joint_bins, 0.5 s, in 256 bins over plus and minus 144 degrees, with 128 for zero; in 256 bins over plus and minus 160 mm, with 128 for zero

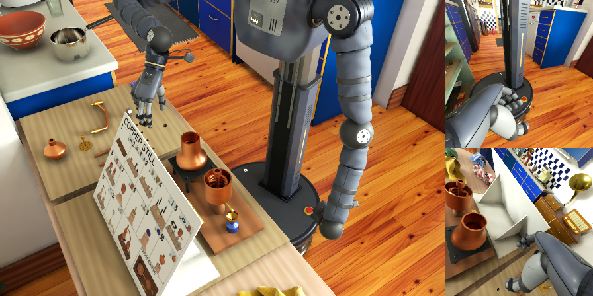R joints 63 50 -78 126 40 -72 60, 476 -126 1011, -1 1 -100, 95 30 0, 70, tips 15 4 125, 24 89 126, 7 89 125, -10 41 66, -22 39 60. L joints 9 26 -38 26 70 -81 -120, 113 366 584, -58 21 -79, 33 94 1, 37, tips 15 -21 124, 21 -72 126, 4 -73 125, -13 -73 121, -28 -75 109. Torso joints 796. Base. Camera 1017 637 1758, -53 -48 -70, -67 74 0

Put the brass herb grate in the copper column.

124 137 128 120 127 138 126 185 128 128 128 128 128 128 128 128 128 128 128 128 128 128 128 128 128 128 128 128 128 128 99 128 128 128 128 128 128 128 128 128 128 128 128 128 128 128 128 128 128 128
